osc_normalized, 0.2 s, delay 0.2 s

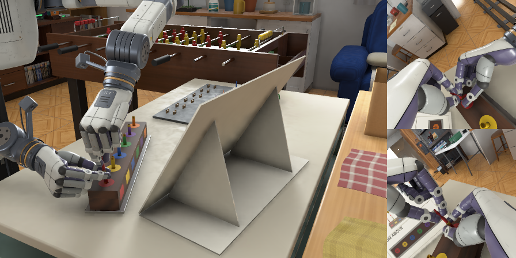R 549 -13 73, 62 74 -27, 76 -64 0, 0, tips 15 38 124, 16 55 126, 6 44 67, -10 41 59, -21 40 54. L 551 -12 109, 1 1 -100, -30 95 1, 0, tips 15 -40 124, 17 -55 125, 7 -45 63, -10 -42 56, -22 -41 51. Base. Camera 1098 -398 448, -58 71 -40, 78 63 0

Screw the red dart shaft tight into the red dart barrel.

[0.000, 0.000, 0.000, 0.000, 0.000, 0.000, 1.00, 0.000, 0.000, 0.000, 0.000, 0.000, 0.000, 0.000, 0.000, 0.000, 0.000, 0.000, 0.000, 0.000, 0.000, 0.000, -0.001, -0.005, 0.001, 0.000, 0.004, -0.554, 1.00, 0.000, 0.000, 0.000, 0.000, 0.000, 0.000, 0.000, 0.000, 0.000, 0.000, 0.000, 0.000, 0.000, 0.000, 0.000, 0.000, 0.000, 0.000]
